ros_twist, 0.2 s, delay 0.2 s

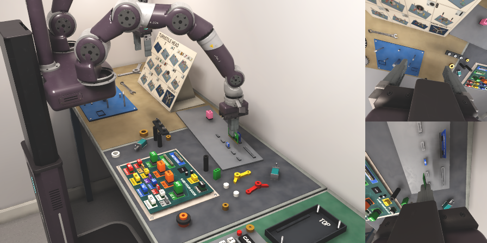R 477 -408 108, 2 0 -100, 99 -15 2, 0. L 387 147 289, 0 0 -100, 0 -100 0, 94. Base. Camera -301 -1407 846, 43 76 -48, 86 -51 -3

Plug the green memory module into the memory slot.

right_twist: {linear: {x: -0.269, y: 0.106, z: 0.002}, angular: {x: -0.02, y: 0.00, z: 0.09}}
right_gripper: {position: 0.000}
left_twist: {linear: {x: 0.000, y: 0.000, z: 0.000}, angular: {x: 0.00, y: 0.00, z: 0.00}}
left_gripper: {position: 0.094}
cmd_vel: {linear: {x: 0.000, y: 0.000}, angular: {z: 0.00}}
